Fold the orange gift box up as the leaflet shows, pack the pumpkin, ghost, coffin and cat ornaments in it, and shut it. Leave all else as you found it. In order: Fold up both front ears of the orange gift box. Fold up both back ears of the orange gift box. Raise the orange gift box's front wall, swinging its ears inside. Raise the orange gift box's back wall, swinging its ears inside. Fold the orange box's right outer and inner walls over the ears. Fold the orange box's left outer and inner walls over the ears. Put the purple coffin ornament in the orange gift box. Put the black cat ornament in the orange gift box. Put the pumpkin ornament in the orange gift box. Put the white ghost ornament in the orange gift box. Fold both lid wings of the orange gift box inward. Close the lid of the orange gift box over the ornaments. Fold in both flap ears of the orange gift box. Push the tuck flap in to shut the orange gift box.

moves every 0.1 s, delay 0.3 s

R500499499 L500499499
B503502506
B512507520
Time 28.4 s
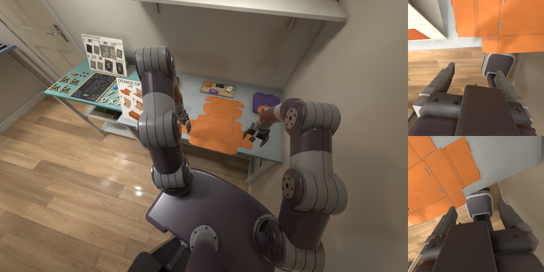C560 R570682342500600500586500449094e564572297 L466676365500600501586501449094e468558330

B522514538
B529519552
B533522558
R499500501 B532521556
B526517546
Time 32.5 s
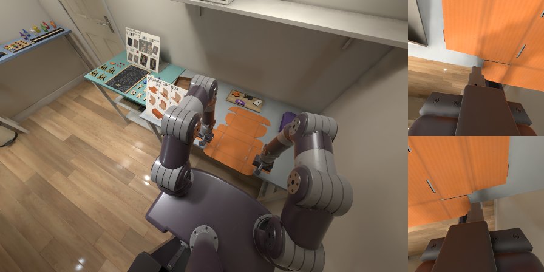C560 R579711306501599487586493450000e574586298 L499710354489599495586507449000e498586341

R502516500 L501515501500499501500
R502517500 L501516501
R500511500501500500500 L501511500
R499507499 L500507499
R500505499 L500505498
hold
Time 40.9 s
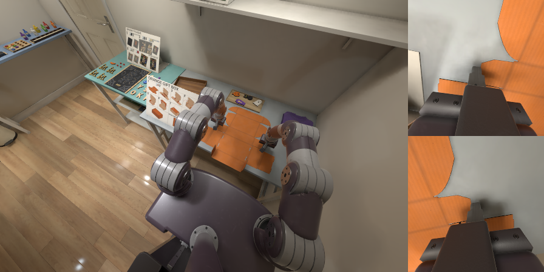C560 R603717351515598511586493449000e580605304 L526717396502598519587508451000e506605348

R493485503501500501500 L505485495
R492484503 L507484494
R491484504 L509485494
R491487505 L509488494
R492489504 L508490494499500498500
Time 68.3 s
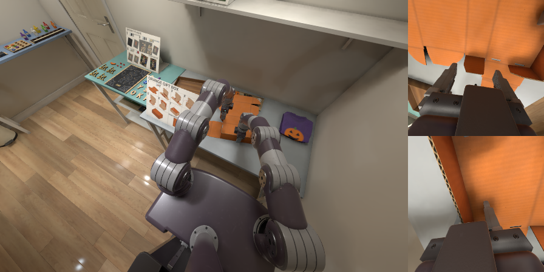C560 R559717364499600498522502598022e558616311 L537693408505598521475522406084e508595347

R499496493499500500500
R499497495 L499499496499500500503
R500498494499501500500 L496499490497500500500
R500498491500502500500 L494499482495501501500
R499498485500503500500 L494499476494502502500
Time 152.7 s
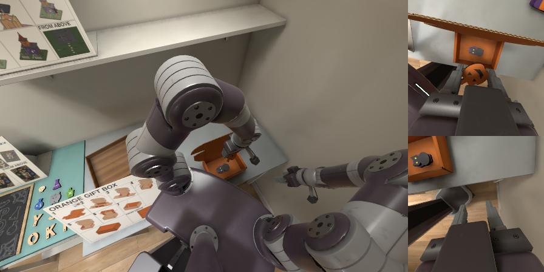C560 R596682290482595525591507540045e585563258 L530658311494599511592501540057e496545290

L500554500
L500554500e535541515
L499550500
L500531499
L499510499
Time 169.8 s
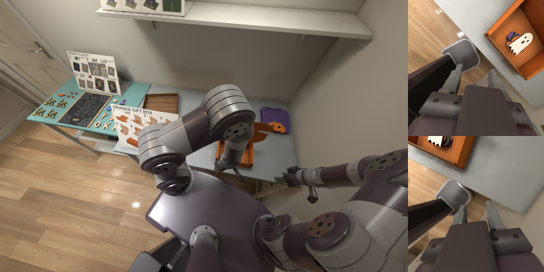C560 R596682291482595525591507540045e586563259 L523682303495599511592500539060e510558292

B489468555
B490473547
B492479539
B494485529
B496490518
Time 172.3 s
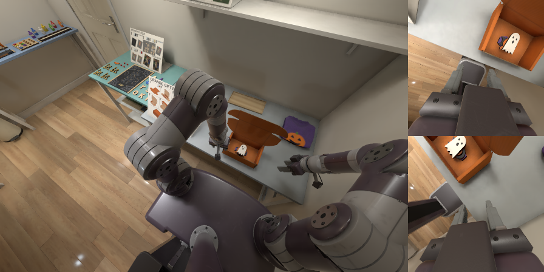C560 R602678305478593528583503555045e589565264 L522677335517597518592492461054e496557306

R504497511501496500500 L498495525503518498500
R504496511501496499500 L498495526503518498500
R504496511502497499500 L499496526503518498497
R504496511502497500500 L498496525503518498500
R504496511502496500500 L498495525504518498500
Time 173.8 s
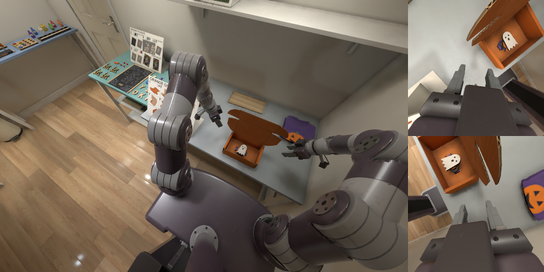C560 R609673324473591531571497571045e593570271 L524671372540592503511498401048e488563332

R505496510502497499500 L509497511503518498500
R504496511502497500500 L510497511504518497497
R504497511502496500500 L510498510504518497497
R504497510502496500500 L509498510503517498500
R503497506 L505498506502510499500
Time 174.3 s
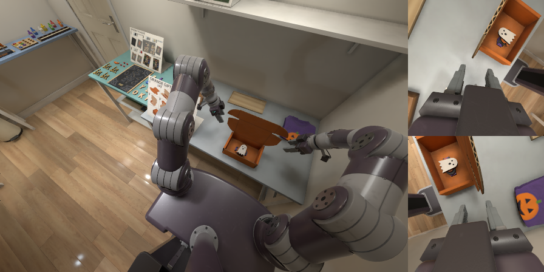C560 R612672330471590532565494575045e594572274 L529671379542590493477503403046e490568337

L502499501501503499500
R499499498
hold
hold
hold
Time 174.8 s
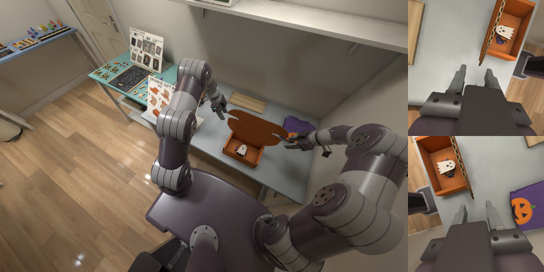C560 R613671333470590532563493578045e595574275 L531670381543590489462507408045e491572340

hold
hold
R489499506 L509498494
R479499513499500500500 L520498488499500500500
R475499516 L524499486499500501500
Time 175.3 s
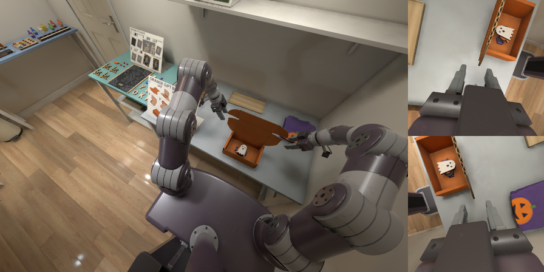C560 R613671333470590532563493578045e595574275 L532670382543590489462507408045e491572340

R477499515499500501487 L522499487499499501487
R484499508497504502500 L513499490496496502500
R492498500495507504486 L503499493494493503481
R497499496494509505500 L498499495493491503500
R498499495494510504492 L498499495493490503492
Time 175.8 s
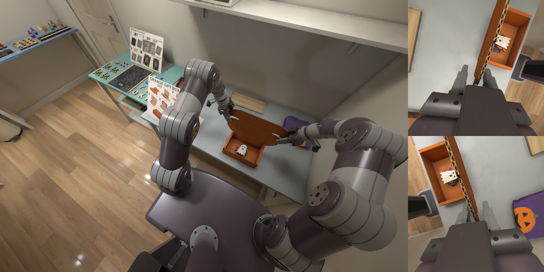C560 R603671340469590530565497576032e590573280 L542670376541590487464503407032e497571337

R496499495496514503500 L498499495496487502500
R495499494499518501500 L497499493499483501497
R493499493500519500500 L497499491500481500500
R493499493500519500500 L497499490499480500500
R493499495500520501500 L499499491498480500500
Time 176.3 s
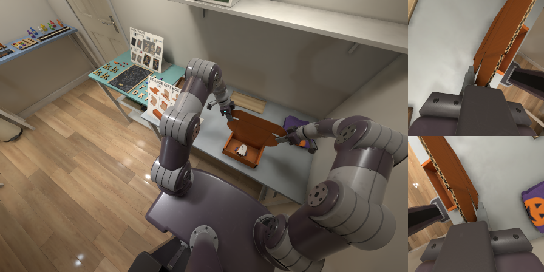C560 R601671338472591531583506556011e588571279 L541670373541591490490494401010e497569335

R493499496499520502500 L500499492498480500500
R492499497498519504500 L501499492496481500500
R492499497498519505500 L501499491494481499504
R492499497499519505503 L502500491494481498500
R491499498499519506500 L502500491494481498500
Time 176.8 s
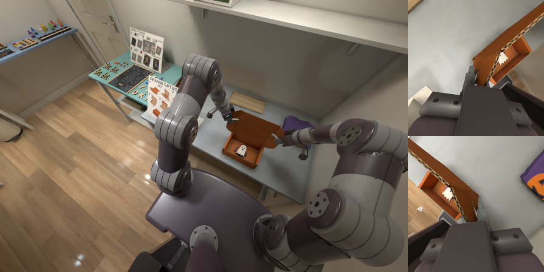C560 R598671336481591537596510527011e584566276 L540670370542591501523491403010e497564330

R490499498498519506500 L502499491494481499500
R490500498498519506504 L503499490494482499503
R488499499497518505500 L506499489494482500500
R486499499496518505505 L507499488494482501504
R484500501497518506500 L509499487493482500500
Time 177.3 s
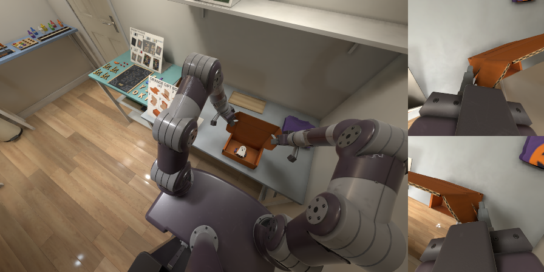C560 R594671335486590540598520491020e580564274 L541670365542590506554480418020e498561327

R482501503498518507504 L511500487493482498505
R482501506500518507500 L514500488494482496500
R483501509502518507506 L515501490495482495505
R484501512505517507500 L517501492497482493500
R487501512506515505500 L517501494498484492500
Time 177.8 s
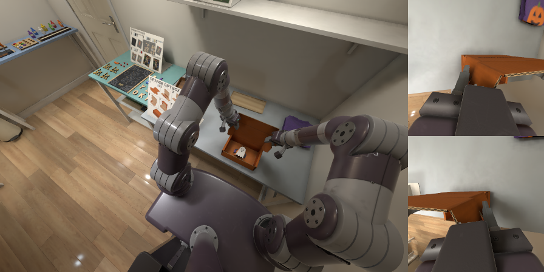C560 R586670336490591541586529459030e575562276 L546670360541590511578471444030e501559323

R492501508504510503500 L511501497499490495500
R496501502502503501513 L504500498500497498513
R502501497 L496500501
R508500492500499501530 L489499504500501499530
R513499491 L486498507
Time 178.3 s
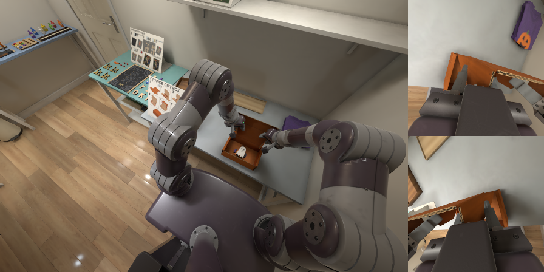C560 R582671341494587549573538443050e571564274 L552670358546587518585462464050e503561319

R517498493500500500515 L486498511500500500515
R520498493 L484498514
R521498492 L483498514
R513498494 L488498508
R504498497
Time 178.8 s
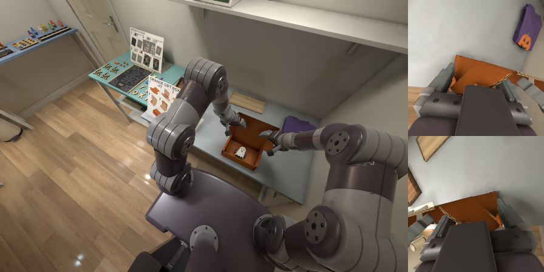C560 R589670336493587549573538443094e575564271 L545669362547587518585461464093e498561322

hold
hold
hold
hold
R492500481500498501495 L487499483499502499496
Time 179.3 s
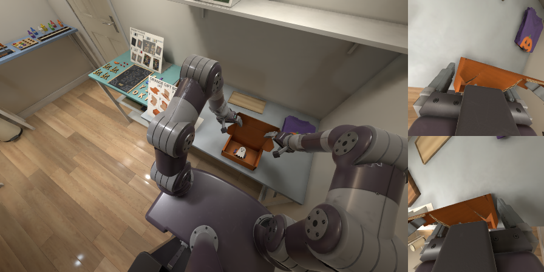C560 R593670335493587549573538443094e577564271 L542669365547587518585462464093e497560323

R484500461500497502483e497498487 L475499467498503499483e482495482
R482498451501496503500e493492472 L467498461498504498500e488497485
R489498453500496503460e496498482 L465499467497505498460e478495489
R508500462500494505460e512497483 L463500489496506498460
R528501473500493506460e527503492 L464501511495507497460
R538501489499492506463e535507502 L473501528494508497463e487501519
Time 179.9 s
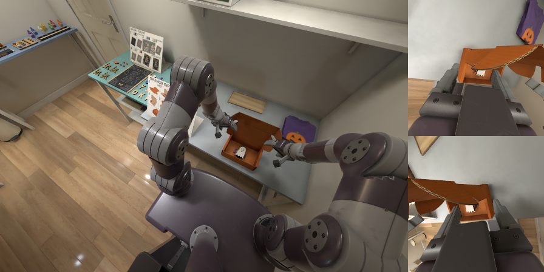C560 R588669320488586550574541447063e574559260 L532668353549586513582459461062e488557317

R539502505499492506500e522506505 L485502536494508497500e488514534
R532501521499492506500e532516519 L502502538494508498500e495509523
R523499534500493505500 L519500536496507498500
R508500542500495504500 L533499527497505498500
R496497542501496503500 L538497517498504498500
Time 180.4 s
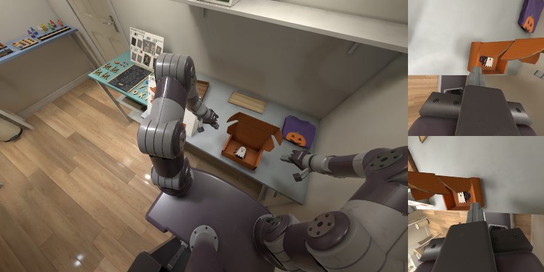C560 R603669313473584547576548457000e590565262 L519669363555584498574451454000e481563330

R493497526 L526497508499502498500
R496497509
hold
L500498498
hold
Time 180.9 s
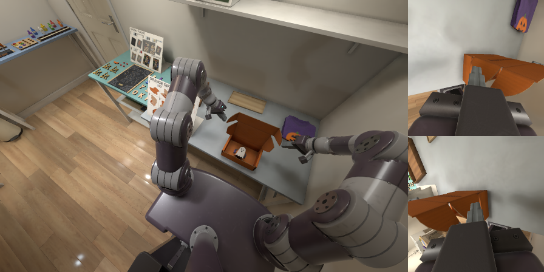C560 R605670330464582544576553463000e593570271 L533669373556582489569447451000e487569335

hold
R500500501
L501499499
R500499499
hold
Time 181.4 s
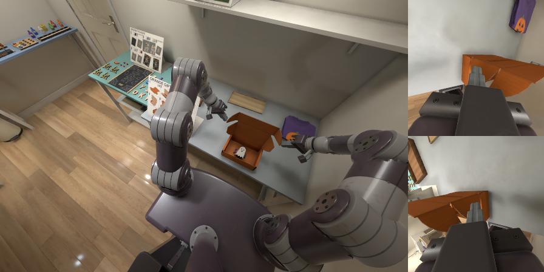C560 R605669331465582545576553463000e593570271 L533668373556582490569446451000e488569336

hold
hold
R486499508 L512500491
R473498515 L525500483
R473499514 L525499483
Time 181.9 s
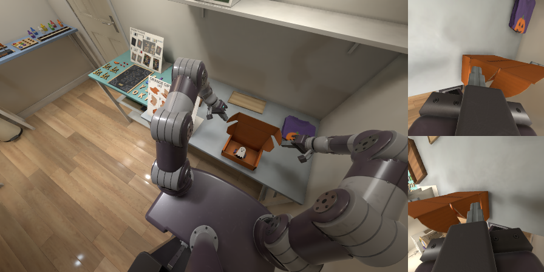C560 R605669331465582545576553463000e594570271 L534668373557582490569446451000e488569336

R479499509 L518499487
R484499506 L513499490
R487499504 L510499491500500500500
R490499503 L508499493
R493499502 L505499495
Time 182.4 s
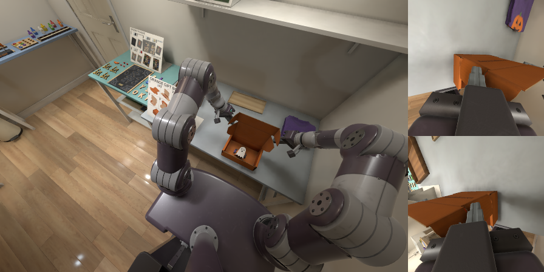C560 R594669338465582545576553463000e587569275 L544669367556582490569447451000e494568332

R496499500 L503499496
R496500498 L500499496
R492502490502500499500 L495502488502500498500
R487505481504499498500 L490505480504500497500
R484509476504499498500 L487508474504500498500
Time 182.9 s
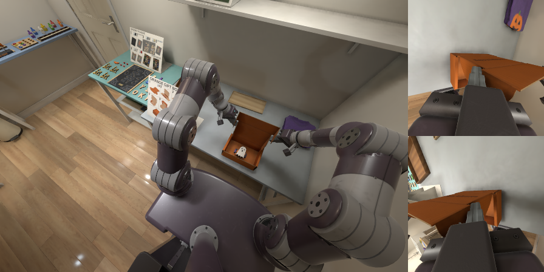C560 R591669338465582545576553463000e585569275 L546669364556582491569447451000e495567331

R484512476504500498500 L488511474504500498500
R485515478504500497500 L488514476504501498500
R485517479504499497500 L489516478504501498500
R486519481504499498500 L490519479504500498500
R487520482504499498500 L490521480505500498500
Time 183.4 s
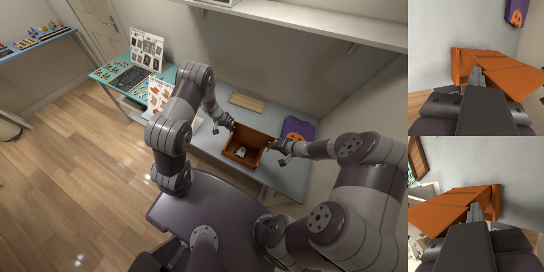C560 R585673328470580552579552467000e582569269 L540673354560580498567448447000e492566326

R488522484504499497500 L491523481505501498500
R489524486503500497500 L492524483504501498500
R490526488503500497500 L494525485504501498500
R491527490503500497500 L494526487504501498500
R493528492504500496500e505521508 L496528489504501498500
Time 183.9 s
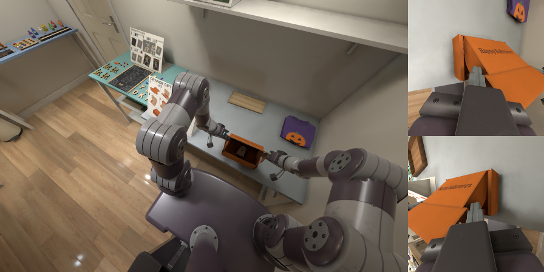C560 R580684319473576559582550472000e579576263 L535683346564577505565450442000e489574323

R495526494503500496500 L497527491504500498500
R497517497 L499517494503500499500
R498506499e501504505 Le500507498
R499502499499501499500e502499506 L499502498
R500501499 L498501499
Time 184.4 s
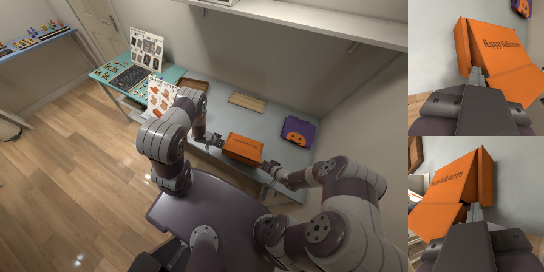C560 R577695315476573564584549477000e581586264 L533694341567573511563452438000e488585322

R501500499
R502500499e502498503 L498500500
R502499498e502497502 L497499501
R503497498e502496501 L496497502e499499501
R507491497498500500500 L495492504498500500500
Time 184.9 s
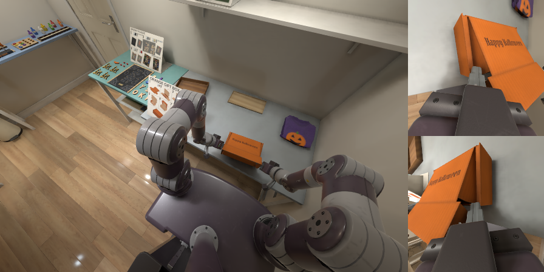C560 R578696315476573564584548476000e583587266 L532696341567574511563453438000e488586322

R511484496497500501500 L492484507497500501500
R519475497495501503500 L489475515495500502500
R527469498494500504500 L485469522494500503500
R536475492495500503500e509483498 L475475527495500503500e482479511
R539486486497500502500e507493491 L468486527497501502500e478490512
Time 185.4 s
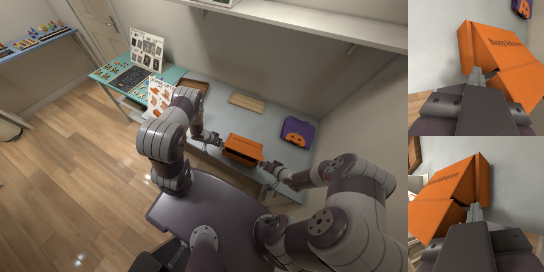C560 R583691314475575561583549474000e585581264 L529690345566575508563451440000e485580324

R526494488 L477494517
L491498505
R501500498
hold
hold
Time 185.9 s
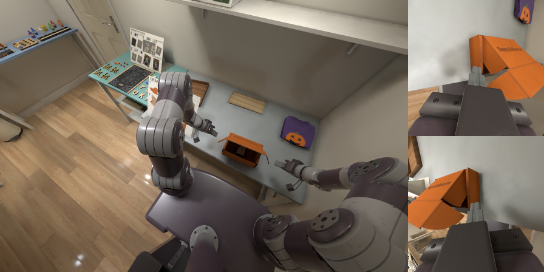C560 R597683309473577557582550471000e591576259 L518683356563577503564450442000e478574329

hold
R499499499 L499499499
R498498499
L499499499
L499499499
R500500499
hold
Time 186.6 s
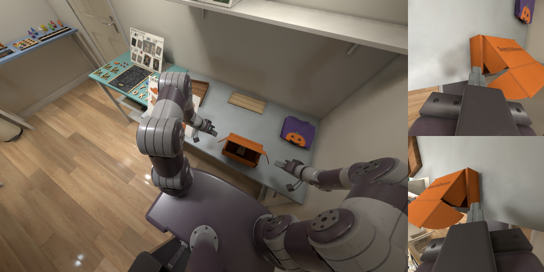C560 R597683309473577557582550471000e591575259 L518683356563577504565450442000e478574329

R500501497499500500510 L499498502498498503513
R500503495499500500509 L498495508495494508500
R501506494499499500509 L498493513493491512514
R501507494498499500500 L499492515493490514500
R501506493498500500510 L499492515493491514513
R501506493498500500500 L498492514493491514500
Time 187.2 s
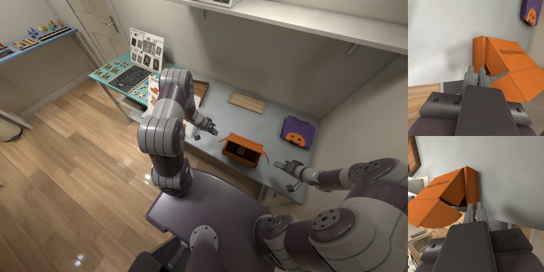C560 R597685308472578556582550471015e592576259 L518681359555584503574454451025e481570329

R500506493498499500509 L499492513493490514515
R500506493498499500500 L502492512493490513500
R501506493498499500509 L510494507493491512518
R501506493 L520497498494492511500
R501506494498500500508 L528499490497494508514
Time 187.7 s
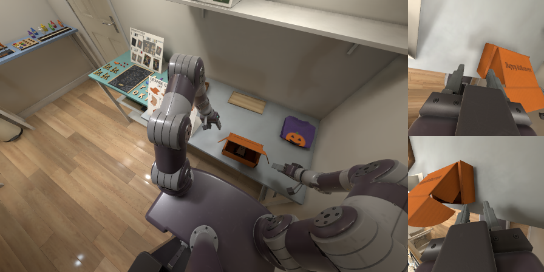C560 R598689305471580553582549470034e594578259 L518677366531595499591470470053e488563333

R500505495 L529501485499497504500
R500504495499499500500 L529503483
R500504495499499500509 L526507480500500499508
R500505494498500500500 L523513474
R500506494498500500508 L516516473
